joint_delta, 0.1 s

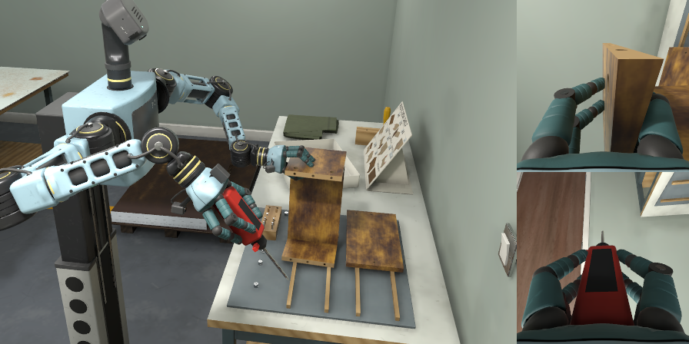R joints 92 106 -70 126 81 -65 -61, 462 -440 510, 74 -6 -67, 9 100 0, 35, tips 19 -26 129, 19 25 130, -19 25 130, -19 -25 130. L joints 60 61 -97 123 -38 -64 109, 559 194 353, 100 -7 -4, -3 2 -100, 9, tips 18 23 129, 19 -2 129, -19 -2 128, -19 23 130. Torso joints 864. Base. Camera 596 -1281 1044, -12 89 -44, 99 14 1

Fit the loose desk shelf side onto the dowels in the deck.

R501501501501502499499485t500530488i500454469m501456473r501545471 L498495500499499495497491t500467483i500539459m501537465r501451464 B500500500
